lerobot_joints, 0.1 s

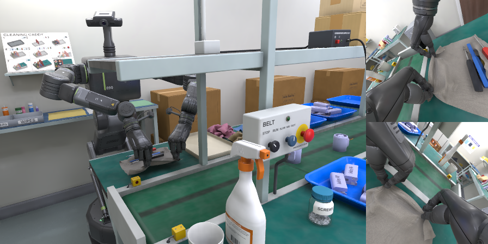R joints 92 21 -112 80 52 -50 75, 614 -69 42, 2 1 -100, 100 10 2, 0, tips 15 40 126, 24 49 125, 9 51 127, -10 43 56, -22 42 51. L joints 83 23 -94 61 106 -43 -35, 618 65 40, 1 -2 -100, -47 88 -2, 0, tips 16 -39 126, 25 -48 125, 8 -48 126, -11 -43 56, -22 -42 51. Torso joints 246. Base. Camera 1483 -398 461, -83 48 -27, 51 86 -5
{"right_j1.pos": 92.4, "right_j2.pos": 21.2, "right_j3.pos": -111.8, "right_j4.pos": 80.2, "right_j5.pos": 51.5, "right_j6.pos": -49.9, "right_j7.pos": 75.4, "right_grip.pos": 0, "right_thumb_x.pos": 15.0, "right_thumb_y.pos": 39.6, "right_thumb_z.pos": 126.2, "right_index_x.pos": 24.1, "right_index_y.pos": 48.7, "right_index_z.pos": 125.2, "right_middle_x.pos": 8.5, "right_middle_y.pos": 51.1, "right_middle_z.pos": 127.1, "right_ring_x.pos": -10.1, "right_ring_y.pos": 42.7, "right_ring_z.pos": 55.9, "right_little_x.pos": -21.8, "right_little_y.pos": 41.5, "right_little_z.pos": 51.1, "left_j1.pos": 82.6, "left_j2.pos": 23.4, "left_j3.pos": -94.4, "left_j4.pos": 60.8, "left_j5.pos": 105.7, "left_j6.pos": -42.6, "left_j7.pos": -34.6, "left_grip.pos": 0, "left_thumb_x.pos": 15.5, "left_thumb_y.pos": -39.0, "left_thumb_z.pos": 125.6, "left_index_x.pos": 24.7, "left_index_y.pos": -48.4, "left_index_z.pos": 125.1, "left_middle_x.pos": 7.9, "left_middle_y.pos": -47.5, "left_middle_z.pos": 125.9, "left_ring_x.pos": -10.5, "left_ring_y.pos": -43.0, "left_ring_z.pos": 55.7, "left_little_x.pos": -22.2, "left_little_y.pos": -42.0, "left_little_z.pos": 50.8, "t1.pos": 246.1, "forward.pos": 0.0, "left.pos": 0.0, "turn_left.pos": 0.0}

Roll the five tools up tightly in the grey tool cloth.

{"right_j1.pos": 92.9, "right_j2.pos": 21.7, "right_j3.pos": -111.6, "right_j4.pos": 81.2, "right_j5.pos": 51.8, "right_j6.pos": -50.5, "right_j7.pos": 75.4, "right_grip.pos": 0, "right_thumb_x.pos": 16.9, "right_thumb_y.pos": 64.3, "right_thumb_z.pos": 117.4, "right_index_x.pos": 20.7, "right_index_y.pos": 39.0, "right_index_z.pos": 120.6, "right_middle_x.pos": 5.2, "right_middle_y.pos": 38.7, "right_middle_z.pos": 120.3, "right_ring_x.pos": -10.6, "right_ring_y.pos": 42.3, "right_ring_z.pos": 56.4, "right_little_x.pos": -21.3, "right_little_y.pos": 41.0, "right_little_z.pos": 51.8, "left_j1.pos": 83.1, "left_j2.pos": 23.8, "left_j3.pos": -94.4, "left_j4.pos": 61.6, "left_j5.pos": 105.5, "left_j6.pos": -43.0, "left_j7.pos": -33.8, "left_grip.pos": 0, "left_thumb_x.pos": 17.2, "left_thumb_y.pos": -61.2, "left_thumb_z.pos": 117.2, "left_index_x.pos": 20.8, "left_index_y.pos": -39.1, "left_index_z.pos": 121.4, "left_middle_x.pos": 4.6, "left_middle_y.pos": -38.2, "left_middle_z.pos": 120.1, "left_ring_x.pos": -10.7, "left_ring_y.pos": -43.3, "left_ring_z.pos": 55.6, "left_little_x.pos": -21.6, "left_little_y.pos": -41.5, "left_little_z.pos": 51.2, "t1.pos": 246.1, "forward.pos": 0.0, "left.pos": -0.1, "turn_left.pos": 0.0}
